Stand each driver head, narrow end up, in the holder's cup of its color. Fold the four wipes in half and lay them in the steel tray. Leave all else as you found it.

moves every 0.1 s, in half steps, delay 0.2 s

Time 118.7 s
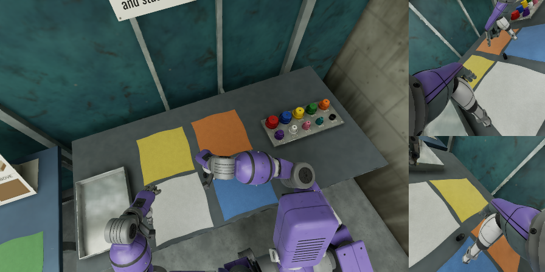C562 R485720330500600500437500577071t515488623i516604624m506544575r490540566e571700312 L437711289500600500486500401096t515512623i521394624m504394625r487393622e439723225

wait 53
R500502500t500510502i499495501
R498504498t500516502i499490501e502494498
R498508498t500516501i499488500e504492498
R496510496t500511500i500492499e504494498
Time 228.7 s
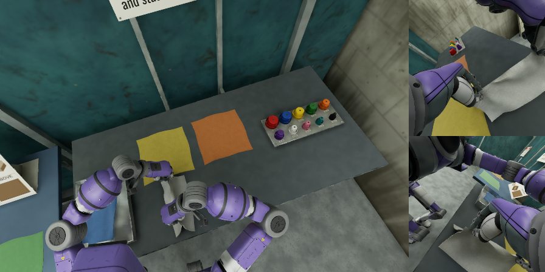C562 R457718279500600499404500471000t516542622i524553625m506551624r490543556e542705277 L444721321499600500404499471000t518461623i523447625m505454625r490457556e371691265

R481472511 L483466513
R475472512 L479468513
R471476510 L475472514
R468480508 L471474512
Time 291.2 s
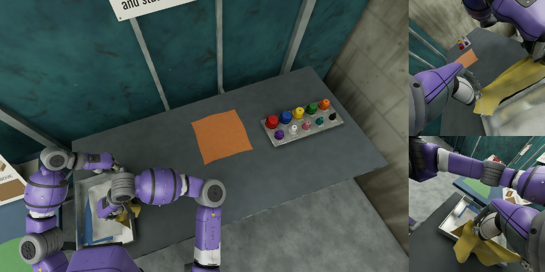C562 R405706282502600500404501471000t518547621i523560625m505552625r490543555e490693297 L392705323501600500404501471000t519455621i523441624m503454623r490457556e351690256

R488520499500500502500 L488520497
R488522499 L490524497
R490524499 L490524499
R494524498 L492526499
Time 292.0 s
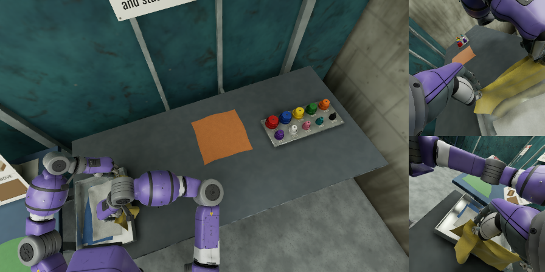C562 R400714281500600500404500471000t518547621i523560625m505552625r490543555e488698298 L388714322501600500404501471000t519455621i523441624m503454623r490457556e346697254

R486518495 L486520495
R484518495 L484518495
R481518493 L482518495
R481516493 L480518495
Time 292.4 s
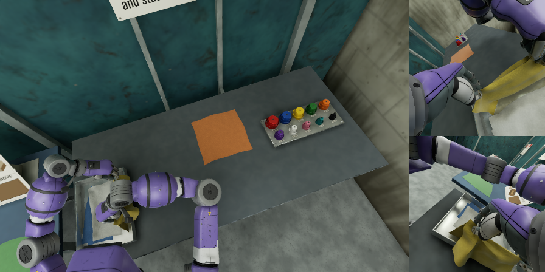C562 R397718281500600500404500471000t518547621i523560625m505552625r490543555e486700298 L386718321501600500404501471000t519455621i523441624m503454623r490457556e343700253

R481516493 L480516495
R481516493e490502501 L481516493
R480516493e488500501 L481516493e485502487
R480514495 L480516493
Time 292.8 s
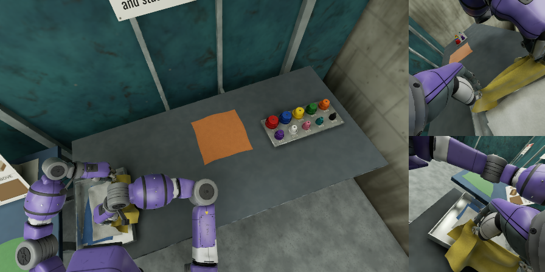C562 R393722279500600500404500471000t518547621i523560625m505552625r490543555e483701299 L381722319501600500404501471000t519455621i523441624m503454623r490457556e340702251

R480514495 L480514493
R480514493 L480514495
R480514493 L480514495
R480514493 L478514494
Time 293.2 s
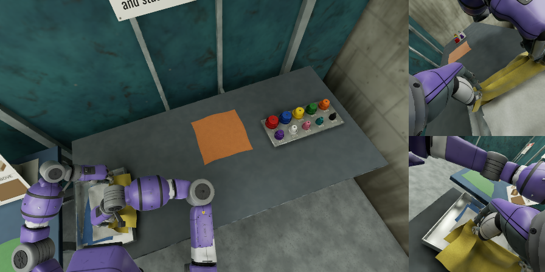C562 R389725278500600500404500471000t518547621i523560625m505552625r490543555e480702299 L377725318501600500404501471000t519455621i523441624m503454623r490457556e337703248

R480514493 L478514494
R480514493 L480512493
R480514493 L480512493
R480512493 L478514494
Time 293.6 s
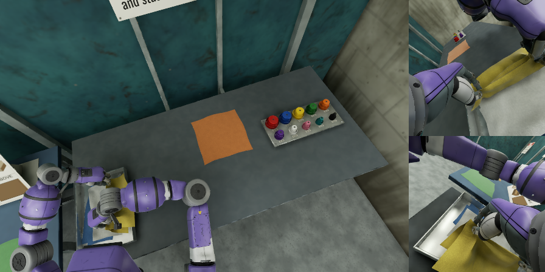C562 R385728277500600500404500471000t518547621i523560625m505552625r490543555e476703299 L373727317501600500404501471000t519455621i523441624m503454623r490457556e334705246

R480512493 L480514493
R479512491 L480512493
R480512493 L480512493
R478512494 L478512494
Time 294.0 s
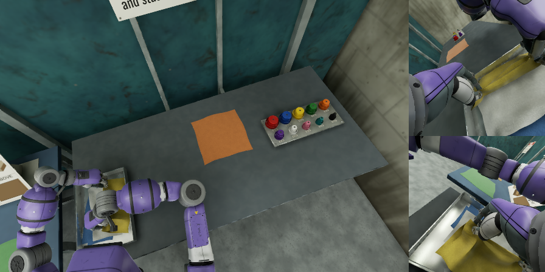C562 R381730275500600500404500471000t518547621i523560625m505552625r490543555e472704298 L369730316501600500404501471000t519455621i523441624m503454623r490457556e332707244

R478512494 L478512494
R477512492 L478512494500498502500
R477510492e480496495 L478510494
R478510494 L476510494
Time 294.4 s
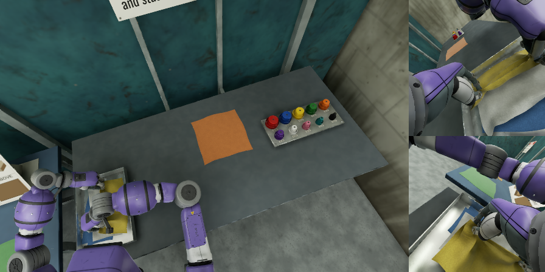C562 R376733274500600500404500471000t518547621i523560625m505552625r490543555e468705298 L364733314500600500404500471000t519455621i523441624m503454623r490457556e330708242

R478508494 L476510494
R478510494 L478510494
R477510492 L478508494
R479510491 L477508492
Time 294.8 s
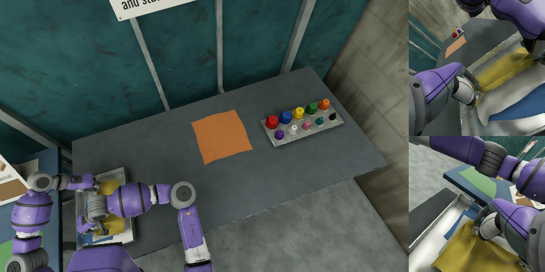C562 R371735273500600500404500471000t518547621i523560625m505552625r490543555e463705297 L359735313500600500405500470000t519455621i523441624m503454623r490457556e329710240

R478510494 L478510494
R478510494 L478510494
R478508494 L478510494e493498490
R481506493 L480508493
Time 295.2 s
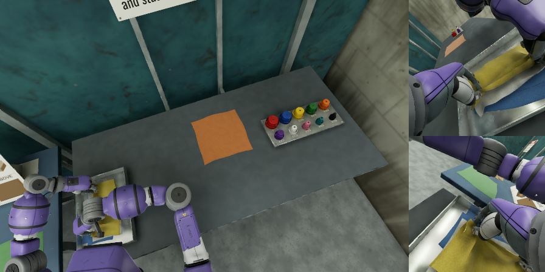C562 R367737271500600500404500471000t518547621i523560625m505552625r490543555e459706295 L354737311500600500404500470000t519455621i523441624m503454623r490457556e327711238

R484506495 L484506495
R488506495 L488506497
R492504499 L492504499
R496502498 L496502498
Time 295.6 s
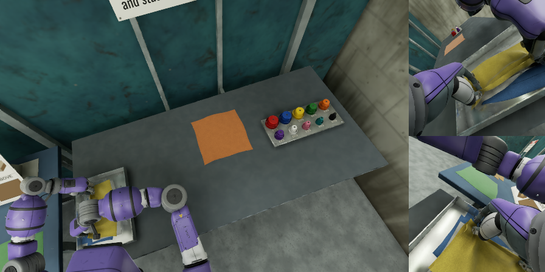C562 R363738270500600500404500471000t518547621i523560625m505552625r490543555e456706294 L351738310500600500405500470000t519455621i523441624m503454623r490457556e326711237

hold
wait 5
R500502500t499510496i499493498m500493496r500500501 L500502500t499490496i499505499m502505497r500501501
R500504500t498498500i500499499m501502499r500498505 L500504500t498501500i500499500m502495500r500502504
R500504500t497484502i500505500m501513500r500498508 Lt497515503i501493501m503483502r500503509
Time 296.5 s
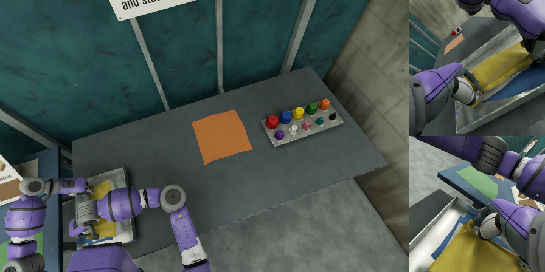C562 R362738270500600500404500471000t518547621i523560625m505552625r490543555e455706294 L350738310500600500405500470000t519455621i523441624m503454623r490457556e326711236

R500504500t497479503i501508500m501516500r500499507 L500504500t496520503i501491501m502480502r500501507
Rt497478503m501515501r500499506 Lt496522503i501492501m501480501r500501506
R500502500t499489502m500507501 Lt498510501m500491500r500500503
Rt500497501 Li500499500m500497500
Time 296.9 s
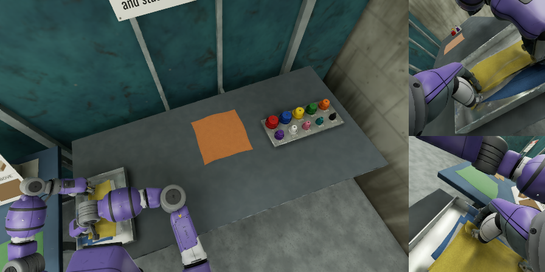C562 R362739270500600500404500471019t516532624i524566625m506565625r490541563e455707294 L350739310500600500405500470019t516469624i524434625m506437625r490459564e326711236

Rr500500501 Lt500499500
Rt500501500m500499500
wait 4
R500494500 L500496502
R500488500 L500490502
